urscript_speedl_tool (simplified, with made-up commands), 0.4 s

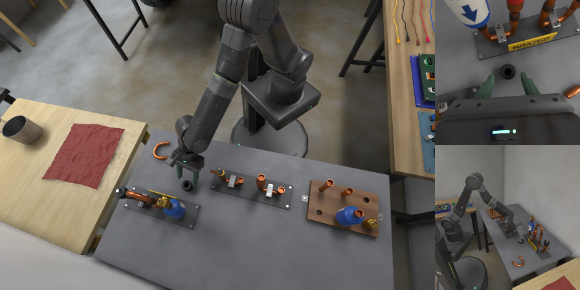R -225 738 231, -23 86 -46, -89 0 45, 58. Base. Camera 1592, -13 89 44, 99 14 0

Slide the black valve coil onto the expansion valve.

speedl(in_tool([0.001, 0.000, 0.079, 0.01, 0.01, -0.01]), a=5)
rq_move(120)
set_base([0.000, 0.000, 0.000])
